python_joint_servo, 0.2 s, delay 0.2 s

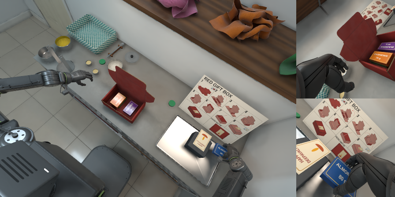R joints 81 66 -96 50 113 -43 -27, 582 -573 121, 0 0 -100, 100 3 0, 60, tips 13 0 105, 18 73 105, 3 72 106, -11 72 102, -23 69 92. L joints 62 94 -73 129 60 -31 31, 459 316 189, 25 -9 -97, -91 33 -26, 36, tips 13 -15 104, 18 -63 105, 3 -64 106, -10 -64 102, -23 -66 92. Torso joints 684. Base. Camera 257 -178 967, 38 16 -91, 55 -83 8
right.servo_j([1.420, 1.153, -1.668, 0.871, 1.965, -0.752, -0.475])
right.gripper.move(0.060)
right.move_thumb(0.013, 0.000, 0.105)
right.move_index(0.018, 0.073, 0.105)
right.move_middle(0.003, 0.072, 0.106)
right.move_ring(-0.011, 0.072, 0.102)
right.move_little(-0.023, 0.069, 0.092)
left.servo_j([1.080, 1.640, -1.281, 2.246, 1.044, -0.540, 0.537])
left.gripper.move(0.036)
left.move_thumb(0.013, -0.015, 0.104)
left.move_index(0.018, -0.063, 0.105)
left.move_middle(0.003, -0.064, 0.106)
left.move_ring(-0.010, -0.064, 0.102)
left.move_little(-0.023, -0.066, 0.092)
torso.move(0.684)
base.move(0.000, 0.000, 0.000)

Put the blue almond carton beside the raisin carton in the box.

right.servo_j([1.476, 1.225, -1.679, 1.108, 1.867, -0.766, -0.388])
right.gripper.move(0.045)
right.move_thumb(0.014, 0.016, 0.105)
right.move_index(0.018, 0.065, 0.105)
right.move_middle(0.003, 0.067, 0.105)
right.move_ring(-0.011, 0.070, 0.102)
right.move_little(-0.024, 0.069, 0.092)
left.servo_j([1.079, 1.642, -1.281, 2.247, 1.044, -0.538, 0.537])
left.move_thumb(0.012, -0.016, 0.105)
left.move_little(-0.024, -0.066, 0.092)
